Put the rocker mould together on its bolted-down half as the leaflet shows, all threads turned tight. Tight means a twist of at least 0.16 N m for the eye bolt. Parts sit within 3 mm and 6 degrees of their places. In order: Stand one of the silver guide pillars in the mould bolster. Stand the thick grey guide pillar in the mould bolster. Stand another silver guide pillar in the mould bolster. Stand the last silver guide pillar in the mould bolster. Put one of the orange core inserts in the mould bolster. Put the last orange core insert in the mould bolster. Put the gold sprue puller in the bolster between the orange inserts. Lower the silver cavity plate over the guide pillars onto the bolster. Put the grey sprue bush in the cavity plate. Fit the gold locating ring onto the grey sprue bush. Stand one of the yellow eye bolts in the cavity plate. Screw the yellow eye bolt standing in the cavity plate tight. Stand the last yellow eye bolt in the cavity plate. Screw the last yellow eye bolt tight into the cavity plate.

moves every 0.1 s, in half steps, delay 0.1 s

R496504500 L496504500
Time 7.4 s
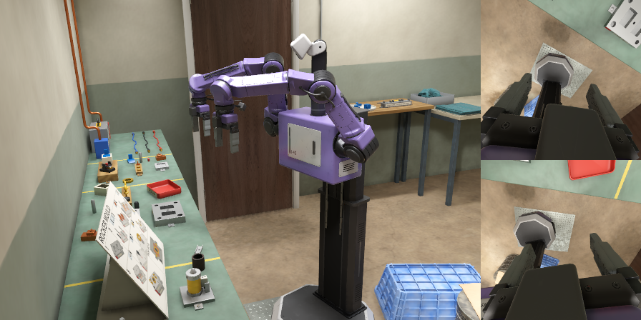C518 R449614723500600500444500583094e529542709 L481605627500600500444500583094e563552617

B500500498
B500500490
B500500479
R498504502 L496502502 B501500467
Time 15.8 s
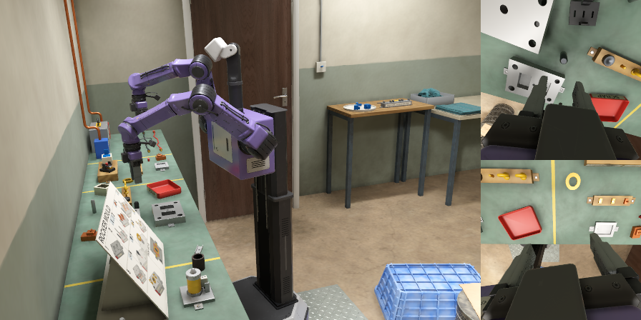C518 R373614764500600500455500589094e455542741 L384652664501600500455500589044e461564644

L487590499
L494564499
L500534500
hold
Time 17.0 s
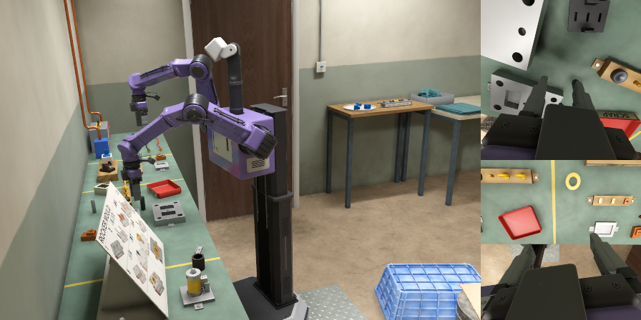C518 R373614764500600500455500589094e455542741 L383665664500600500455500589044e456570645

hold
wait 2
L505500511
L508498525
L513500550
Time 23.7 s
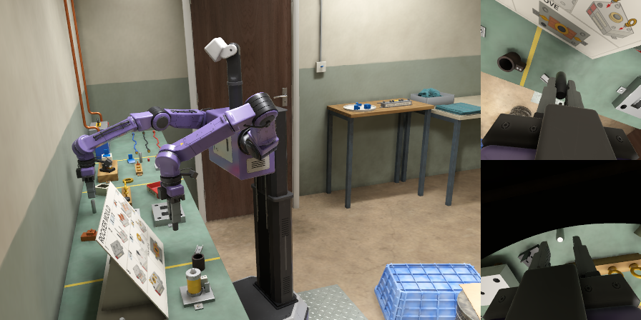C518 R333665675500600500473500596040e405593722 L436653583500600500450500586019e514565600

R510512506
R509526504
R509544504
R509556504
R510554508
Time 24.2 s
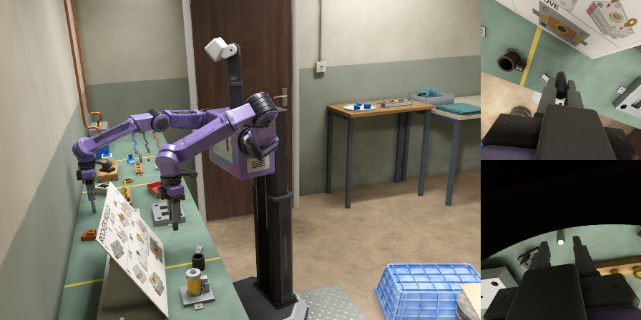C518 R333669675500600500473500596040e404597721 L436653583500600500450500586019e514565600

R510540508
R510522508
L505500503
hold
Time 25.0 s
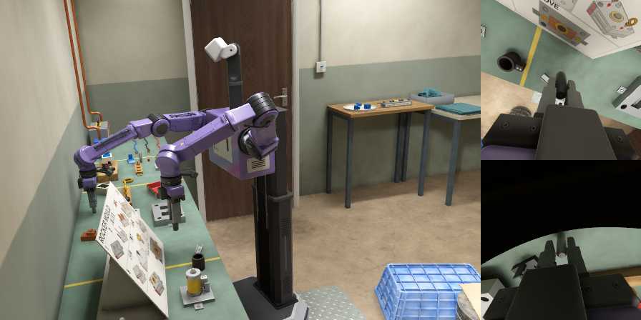C518 R333676675501600500473500596015e403601721 L436653583500600500450500586019e514565600

hold
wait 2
R510486508
R510472506498498502500
R507450505497488507500
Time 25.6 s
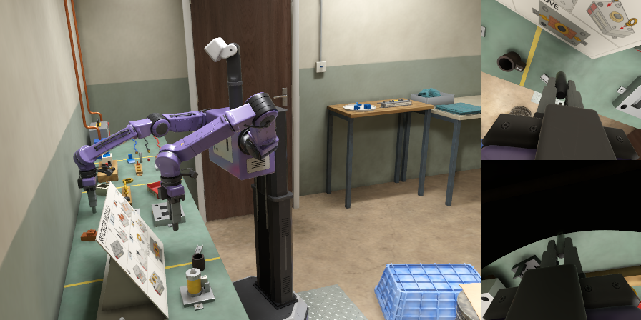C518 R333674675500600500473500596015e404599721 L436653583500600500450500586019e514565600

R509438502496478511500
R508434500493468516500
R508436498492464518500
R508442498490460521500
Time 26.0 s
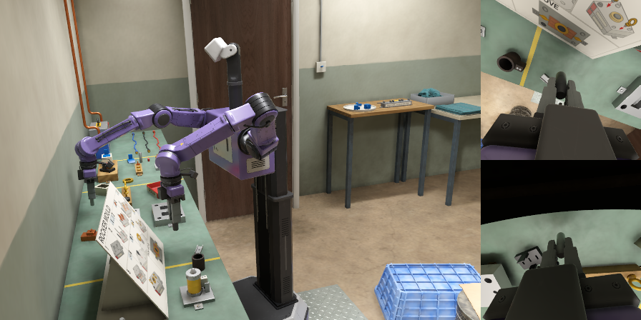C518 R333665674494600497461500592015e407590721 L436653583500600500450500586019e514565600

R509444494490460519500
R514446489490458519500e514452517
R517448484487460517500e511458520
R520450479485460516500
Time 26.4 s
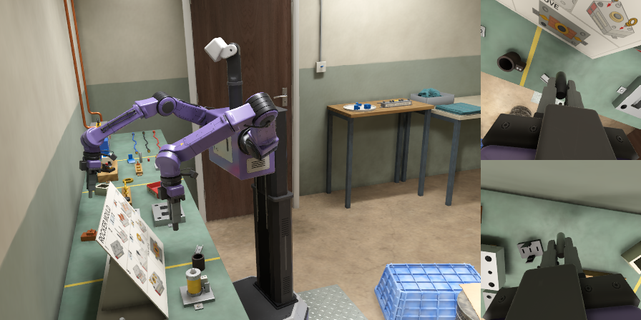C518 R334655672484598488438500578015e413574723 L436653583500600500450500586019e514565600

R525454476485460516500
R530460471485458514500
R536466467485460514500
R537474465484460512500
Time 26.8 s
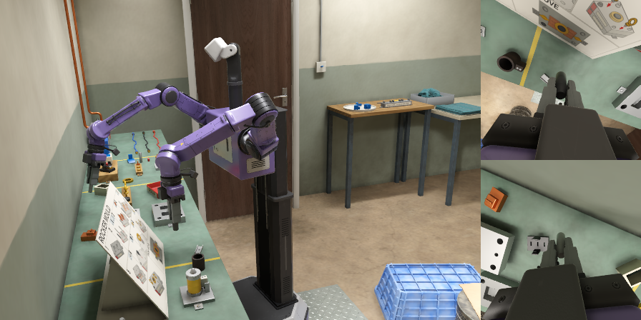C518 R338648668480595476423500564015e416568726 L436653583500600500450500586019e514565600

R537482465484464510500
R533490472485472507500
R526494478489480507500
hold
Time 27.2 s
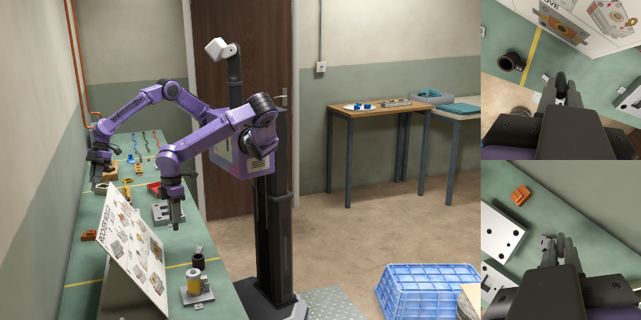C518 R343645662480591464412500548015e418563730 L436653583500600500450500586019e514565600

hold
hold
hold
hold
Re480516502
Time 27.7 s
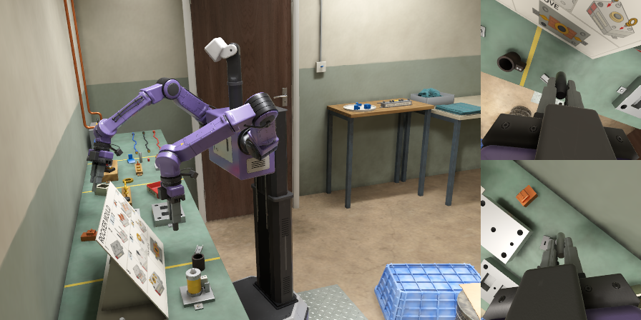C518 R344645660481591462411499545015e418562731 L436653583500600500450500586019e514565600

Re465518518
Re453522535
Re446526543
R503500503e445532545
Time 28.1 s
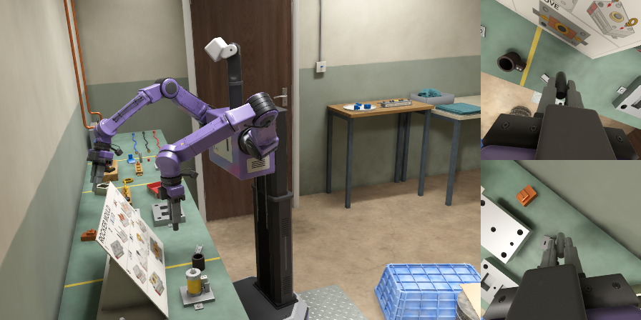C518 R344645660481591463411499545015e415562735 L436653583500600500450500586019e514564600

Re444536543
Re444542543
Re446548541
Re447552538
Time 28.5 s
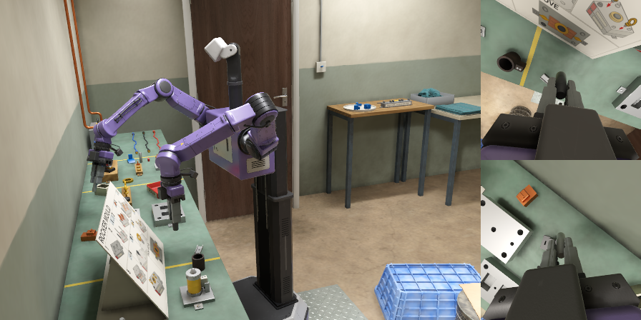C518 R345645660481591462411500545015e405567746 L436653583500600500450500586019e514565600

R503500503498498500500e449558536
Re448564534
Re449572530
R505500503500500500500e460566521 L504496501
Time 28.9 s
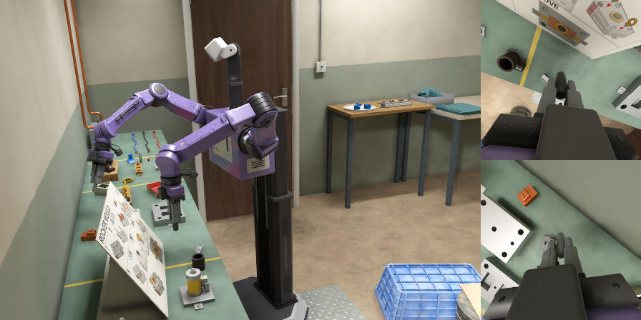C518 R345645660481591462410500544015e398574753 L436653583500600500450500586019e514565600

R514500499502500500500 L504484499
R536504494504498499500 L506468488498500502500
R566510483509496496500 L512450462495500505500
R595514475513492495500 L522442432494500510500
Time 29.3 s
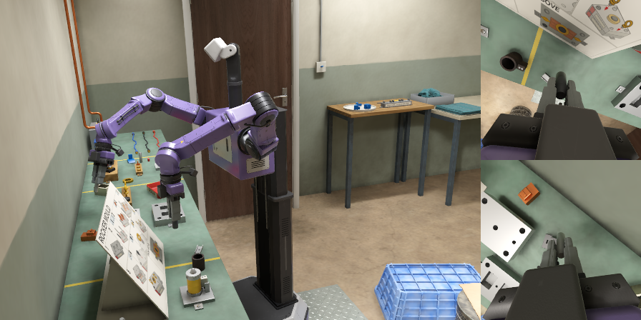C518 R349646659482591464410500543015e396577755 L436649581499600499450500586019e516564600

R616518468519490492500 L530450403492500512500e527520484
R626520466521488491500 L535464383492498512500e525532476
R629522463521488491500 L537482373492498512500
R627522463521490491500 L536492369492498512500
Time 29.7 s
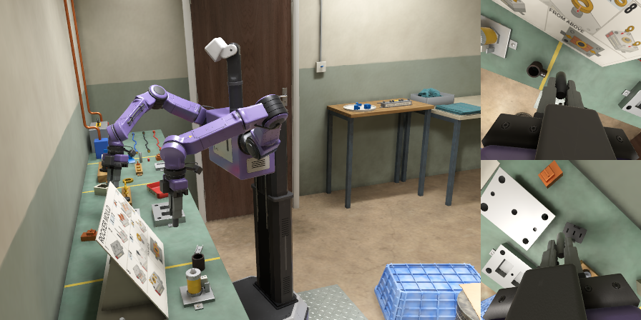C518 R368649653489596473407500538015e400573747 L441642563492600496449500586019e524568598

R628524465521490491500e525506429 L537496371490500512500
R628522467521490491500e527512426 L539498370490500512500
R628524467521488491500e528518424 L539498370490500512500
R626528468521488491500e532522421 L539498370490500512500
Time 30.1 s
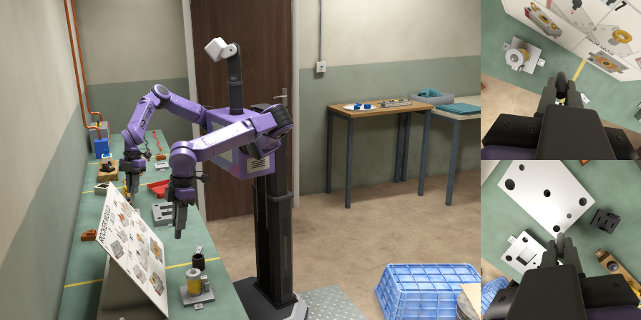C518 R387653648494598483406500533015e404572739 L445642544485599492449499586019e526573594

R622538467521488491500e535528418 L539498370490498512500
R606550472519490494500e526544423 L537498373490498512500
R576558483515492495500e515552437 L537498379490498512500
R545558492512494497500e506552454 L533498392492500510500
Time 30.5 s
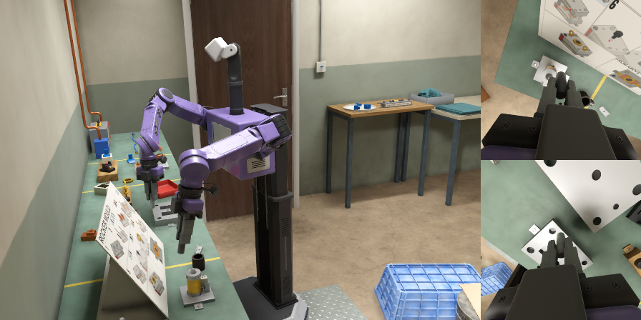C518 R408661641499600496403500526015e411576724 L452641519478597487449499586019e523582590

R518548500 L525498419492500508500
R505536505504498499500 L515496449
R501520506 L507496478
L503496495498500502500
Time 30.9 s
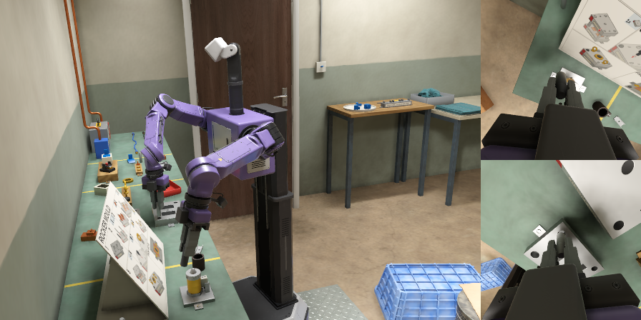C518 R410667641500600500403500525015e411580721 L455642507475596485449500586019e518585588

hold
hold
hold
hold
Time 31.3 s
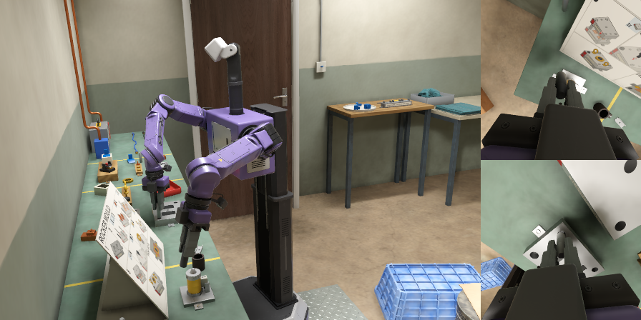C518 R410668641500600500403500524015e411581720 L455641506474595485449500586019e516586588

hold
L504498509
R499500506 L503496512
hold
hold
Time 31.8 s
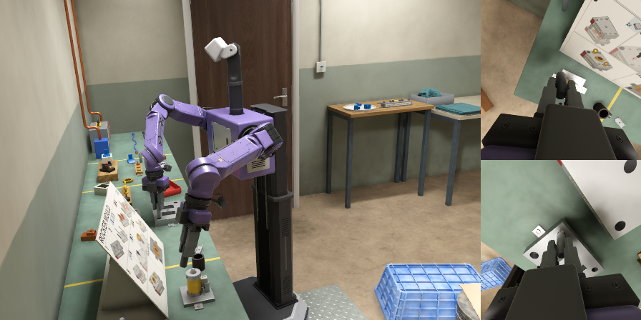C518 R410668641500600500403500524015e411581721 L455641506474595485449500586019e516586588

R501500504
hold
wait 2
R503502503 L504498507498508500500
R503506503 L504498509498514500500
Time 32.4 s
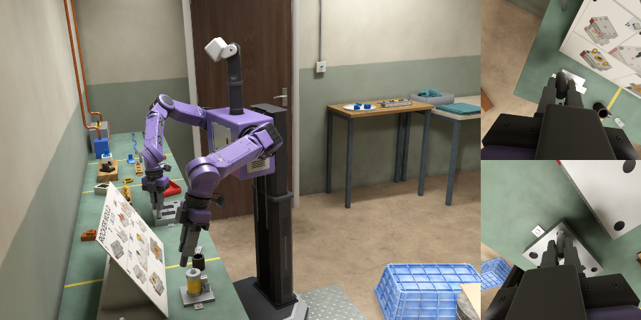C518 R410668641500600500403500524015e411581721 L455641507474595485449500586019e517586588

R503508503502500500500 L504498509500520500500
R500510502 L504498509500522500500
R500510502 L504498507500524500500
R501510504 L502500510500524500500
